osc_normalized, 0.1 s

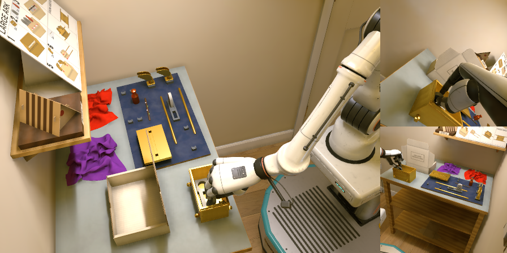R 611 -23 104, 23 -36 -90, 92 -23 33, 0, tips 21 51 177, 23 80 178, 9 64 89, -15 61 79, -31 59 72. Camera 885 507 1136, -25 -61 -76, -89 44 -6

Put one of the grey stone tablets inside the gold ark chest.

[0.015, 0.000, -0.005, -0.003, 0.036, 0.001, 1.00, 0.000, 0.000, 0.000, 0.000, 0.000, 0.000, 0.000, 0.000, 0.000, 0.000, 0.000, 0.000, 0.000, 0.000, 0.000]
